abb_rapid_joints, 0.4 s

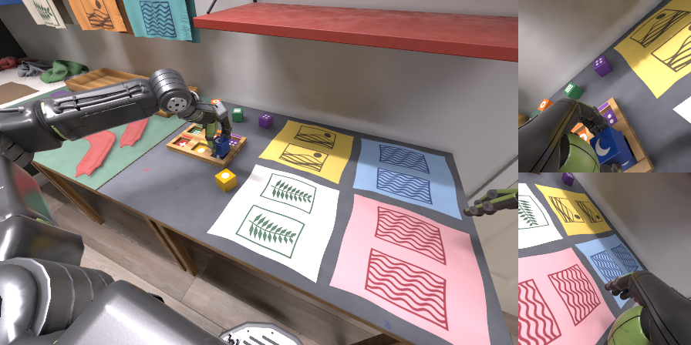R joints 101 77 -76 131 -90 75 -148, 382 -241 130, -1 0 -100, 91 42 -1, 96, tips 15 -12 123, 21 106 124, 4 106 125, -13 107 122, -28 104 102. L joints 104 75 -98 112 71 -64 41, 489 348 57, 0 0 -100, -100 1 0, 35, tips 15 -20 124, 23 -70 125, 6 -70 125, -10 -42 56, -22 -41 51. Torso joints 275. Base. Head 25 45. Camera 94 35 426, 64 30 -71, 42 -91 0
T_ROB_R: MoveAbsJ [101.4,76.8,-76.2,131.2,-90.3,75.3,-147.8], vmax, fine, tool0;
T_ROB_R: g_MoveTo 96.0;
T_ROB_R: Set_thumb [14.9,-12.0,123.1];
T_ROB_R: Set_index [21.1,105.6,124.2];
T_ROB_R: Set_middle [3.9,106.3,125.3];
T_ROB_R: Set_ring [-12.5,106.7,121.6];
T_ROB_R: Set_little [-28.2,104.3,102.2];
T_ROB_L: MoveAbsJ [103.5,75.4,-98.1,112.1,71.4,-63.9,40.8], vmax, fine, tool0;
T_ROB_L: g_MoveTo 35.0;
T_ROB_L: Set_thumb [15.2,-20.2,124.3];
T_ROB_L: Set_index [23.2,-70.2,125.0];
T_ROB_L: Set_middle [5.8,-70.2,125.1];
T_ROB_L: Set_ring [-10.3,-42.0,55.9];
T_ROB_L: Set_little [-21.9,-41.3,51.2];
Set_torso [274.8];
Set_base [0.0,0.0,0.0];
Set_head [25.0,45.0];

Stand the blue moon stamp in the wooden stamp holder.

T_ROB_L: MoveAbsJ [103.5,75.8,-98.1,112.4,71.5,-63.9,40.6], vmax, fine, tool0;
T_ROB_L: g_MoveTo 20.2;
T_ROB_L: Set_thumb [16.3,-37.2,120.8];
T_ROB_L: Set_index [22.4,-61.3,123.1];
T_ROB_L: Set_middle [6.5,-62.1,122.3];
T_ROB_L: Set_ring [-10.5,-42.3,55.7];
T_ROB_L: Set_little [-21.5,-41.3,51.2];
Set_base [0.0,-0.3,0.0];
